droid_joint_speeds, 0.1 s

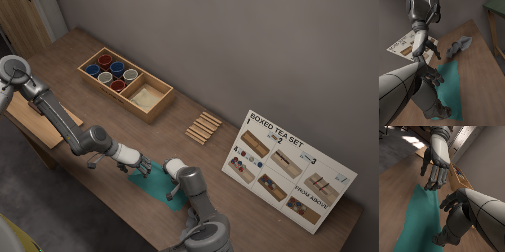R joints 95 56 -126 101 -2 11 86, 612 -110 83, 4 6 -100, 30 95 7, 67, tips 12 9 134, 25 92 136, 7 93 135, -11 93 131. L joints 90 52 -116 124 19 -27 78, 537 23 83, 4 -5 -100, -52 85 -6, 65, tips 12 -11 134, 25 -92 135, 7 -91 136, -11 -92 132. Torso joints 698. Base. Camera 230 -558 1300, 41 38 -83, 66 -75 -2

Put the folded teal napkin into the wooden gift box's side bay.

[0.05, -0.26, -0.04, -0.47, -0.03, 0.64, -0.22, 0.32, 0.000, 0.000, 0.000, 0.000, 0.000, 0.000, 0.000, 0.000, 0.000, 0.000, 0.000, 0.000, 0.32, -0.26, -0.26, -0.26, 0.30, 0.57, -0.38, 0.31, 0.000, 0.000, 0.000, 0.000, 0.000, 0.000, 0.000, 0.000, 0.000, 0.000, 0.000, 0.000, -0.001, 0.000, 0.000, 0.00]
